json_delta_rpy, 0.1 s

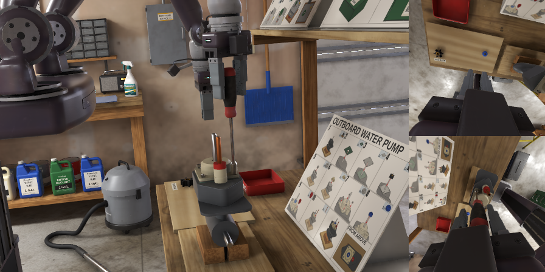R 445 -130 390, -1 0 -100, -87 -49 1, 48. L 437 184 284, 0 0 -100, 1 -100 0, 19. Base. Camera 267 -1110 533, 12 97 -23, 99 -14 -7

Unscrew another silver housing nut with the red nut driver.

{"right": {"position": {"x": 0.0, "y": 0.3, "z": 0.2}, "rotation": {"roll": 0.0, "pitch": -0.3, "yaw": -11.9}}}
